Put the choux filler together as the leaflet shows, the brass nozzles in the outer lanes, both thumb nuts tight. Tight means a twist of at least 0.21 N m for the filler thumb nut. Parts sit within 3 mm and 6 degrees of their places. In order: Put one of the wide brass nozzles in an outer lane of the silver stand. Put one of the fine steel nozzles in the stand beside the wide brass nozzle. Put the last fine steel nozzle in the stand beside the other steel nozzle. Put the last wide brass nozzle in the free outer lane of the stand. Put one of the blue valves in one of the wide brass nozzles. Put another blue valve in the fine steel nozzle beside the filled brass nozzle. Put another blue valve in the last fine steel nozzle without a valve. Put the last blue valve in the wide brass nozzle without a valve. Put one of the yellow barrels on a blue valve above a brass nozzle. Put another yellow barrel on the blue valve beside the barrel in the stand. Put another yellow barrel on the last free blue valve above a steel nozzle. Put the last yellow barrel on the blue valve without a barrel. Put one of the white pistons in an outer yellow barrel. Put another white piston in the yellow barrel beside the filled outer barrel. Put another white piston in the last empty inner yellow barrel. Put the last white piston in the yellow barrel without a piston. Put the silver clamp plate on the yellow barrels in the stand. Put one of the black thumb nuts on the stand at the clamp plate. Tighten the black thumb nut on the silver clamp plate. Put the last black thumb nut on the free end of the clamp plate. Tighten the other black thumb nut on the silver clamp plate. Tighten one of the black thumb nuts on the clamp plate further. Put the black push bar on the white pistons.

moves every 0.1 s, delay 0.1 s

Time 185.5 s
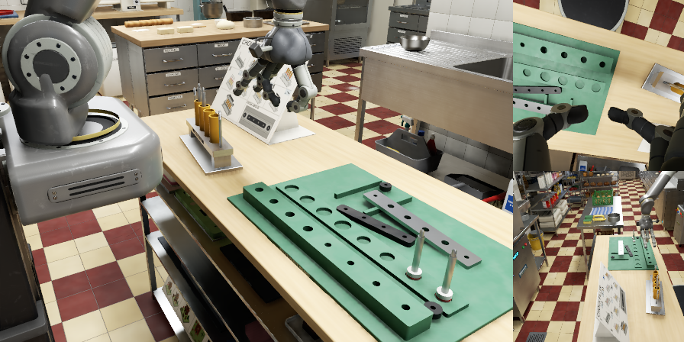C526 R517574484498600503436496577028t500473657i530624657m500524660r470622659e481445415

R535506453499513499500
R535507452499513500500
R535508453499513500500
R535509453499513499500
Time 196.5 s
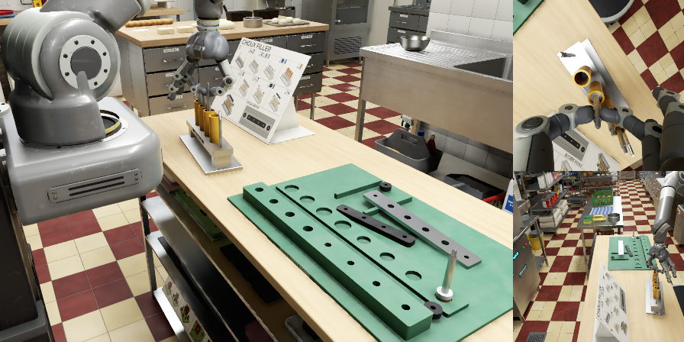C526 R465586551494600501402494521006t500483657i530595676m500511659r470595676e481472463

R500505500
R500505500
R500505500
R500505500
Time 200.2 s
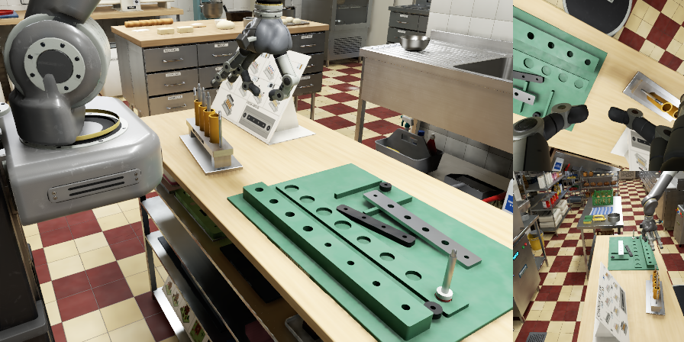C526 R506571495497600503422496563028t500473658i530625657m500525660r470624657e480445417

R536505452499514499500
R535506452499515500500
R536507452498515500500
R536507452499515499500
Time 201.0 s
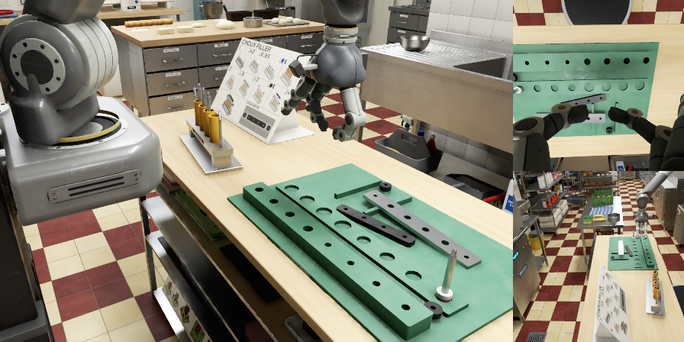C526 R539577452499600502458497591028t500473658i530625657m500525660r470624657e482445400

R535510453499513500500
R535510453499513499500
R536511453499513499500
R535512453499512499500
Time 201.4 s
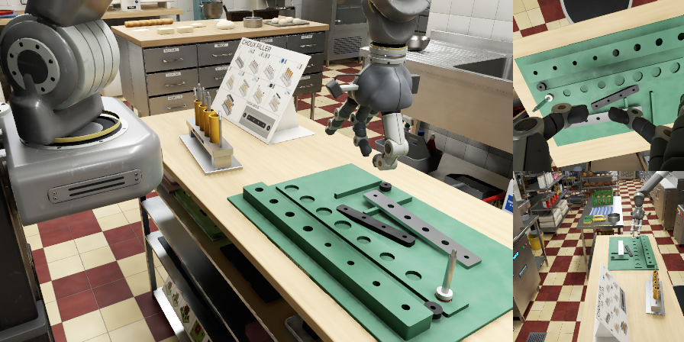C526 R555582430499600502478498597028t500473658i530625657m500525660r470624657e489449394

R535513453499511499500
R535514454499510499500
R532516457499508499500
R528519462499507499500
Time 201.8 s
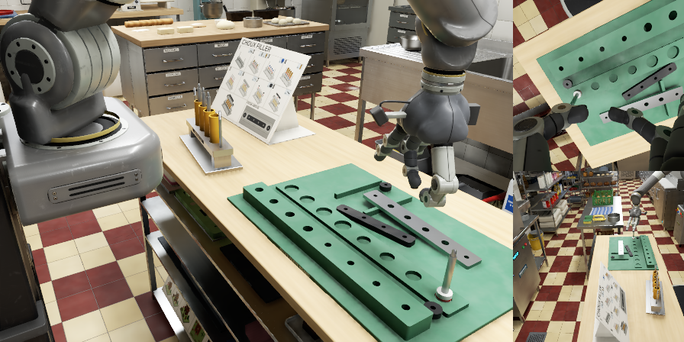C526 R570588409499600501495499600028t500473658i530625657m500525660r470624657e497456386

R520521473499505499500
R513522484499503499500
R506519494
R501515499e507509496
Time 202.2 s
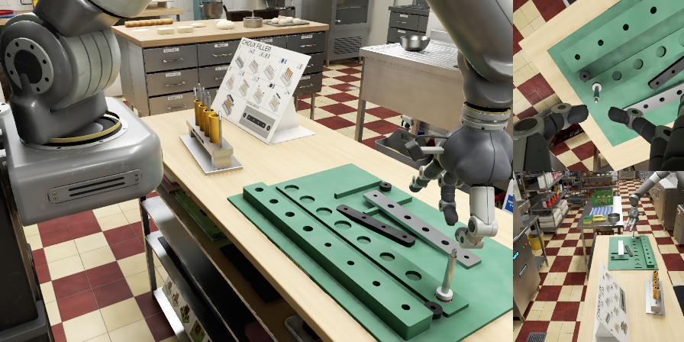C526 R580597396499600500504500600028t500473658i530625657m500525660r470624657e505465382

hold
R499502500500500500500
hold
hold
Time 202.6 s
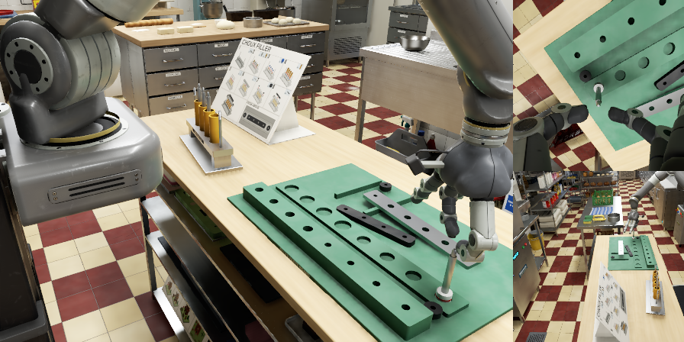C526 R580601396500600500504500600028t500473658i530625657m500525660r470624657e507467381

R499505501500501499500
R498511501
R499519501
R500523500
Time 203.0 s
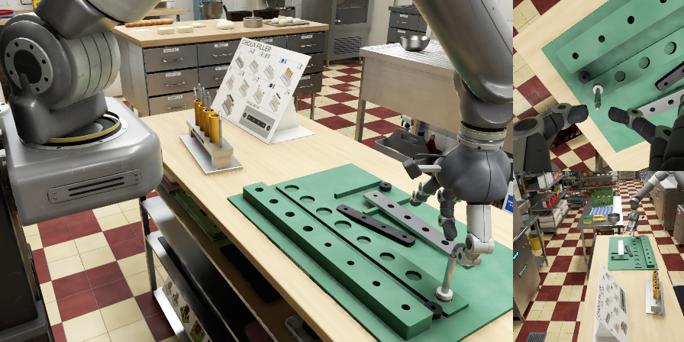C526 R580604396500600500505500600028t500473658i530625657m500525660r470624657e508468381

R500520500
R500514501
R499507501
hold
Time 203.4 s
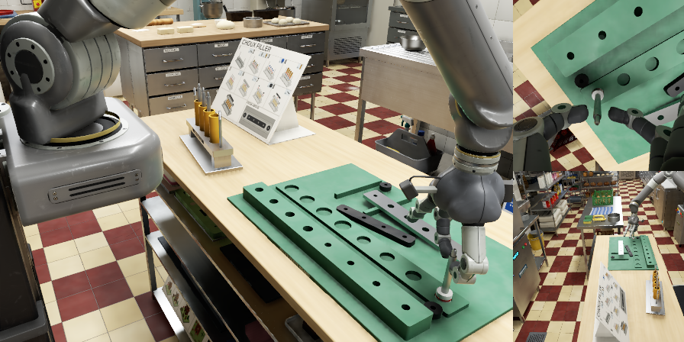C526 R580612396500600500505500600028t500473658i530625657m500525660r470624657e512473381

R500500500
hold
Rt500504500m500496500
Rt500505500m500495500
hold
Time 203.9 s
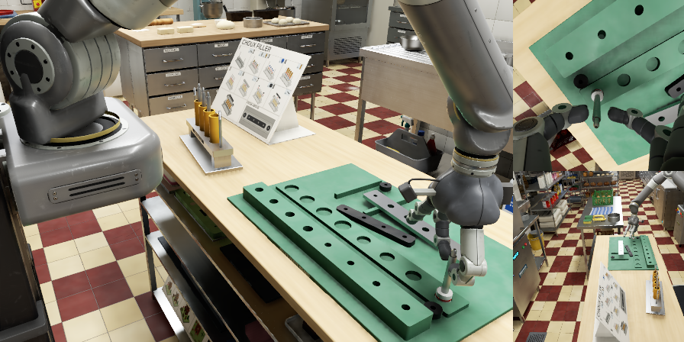C526 R580613396500600500505500600025t500475658i530625657m500523660r470624657e512473381

Rt500504500m500495500
Rt500503500m500495500
Rt500503500m500495500
Rt500503500m500495500
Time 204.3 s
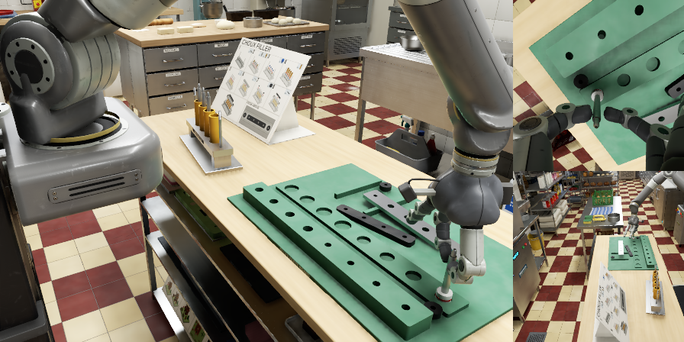C526 R580613396500600500505500600015t500479658i530625657m500517660r470624657e512473381

Rt500504500m500495500
Rt500504500m500495500
Rt500500499m500499499
Rt500503497i500497503m500493496r500497503
Rt500508494i500493506m500487491r500494505
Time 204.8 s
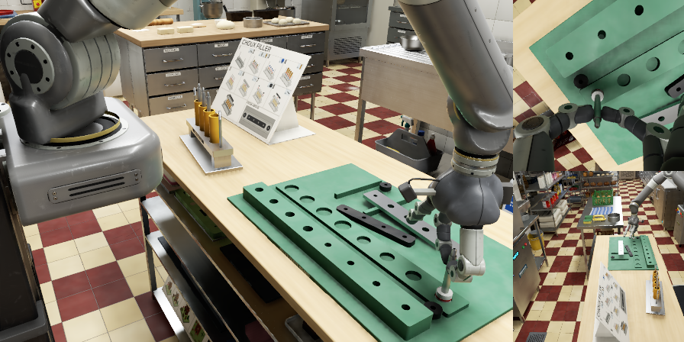C526 R580613396500600500505500600009t500481659i530625657m500513661r470624657e512473381

Rt500511493i500493506m500482489r500493506
R500496500i500492506m500484490r500492506
R500493500t500511495i500492506m500483491r500492506
R500489500i500492506r500492506
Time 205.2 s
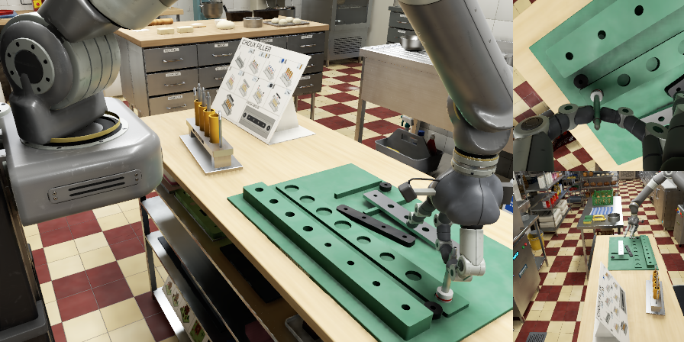C526 R580612396500600500505500600006t500482656i530618663m500511658r470618663e512473381

R500487500i500492505r500492505
R500488500i500492505r500492505
R499492500i500493504r500492505
R500496500i500492504r500492505
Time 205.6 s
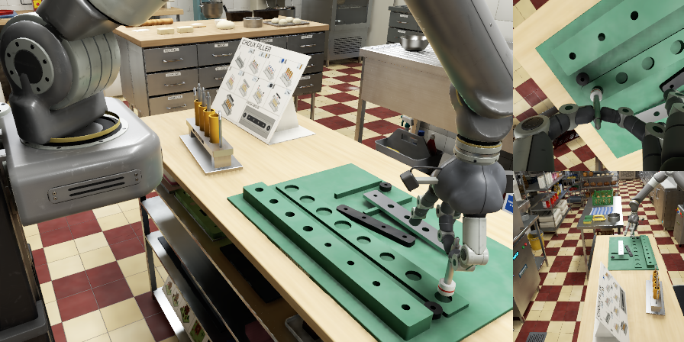C526 R580607396500600500505500600006t500483657i530607670m500512659r470608669e509470381

Ri500493504m500483490r500492504
Ri500494503r500493503
Ri500495502r500495502
R500498500r500496502
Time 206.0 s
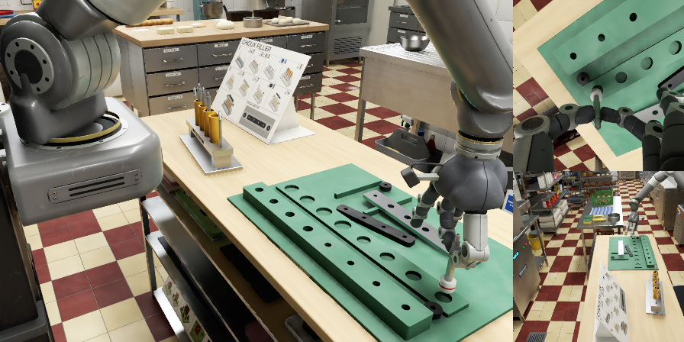C526 R580606396500600500505500600006t500483657i530599674m500512659r470598675e509470381

R499493501t500510495i500497501
R497488504500499500500
R491482511500497500500
R485477519500496500500
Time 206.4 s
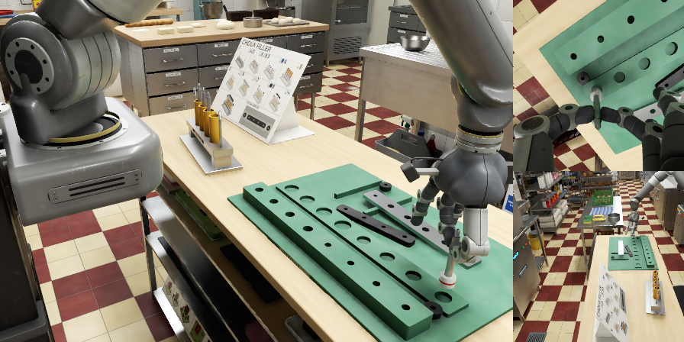C526 R579604397500600500504500600006t500483657i530595676m500512659r470594676e508468381

R477476529500494500500
R471476538501492500500
R467477543501490501500
R465479545500489501500
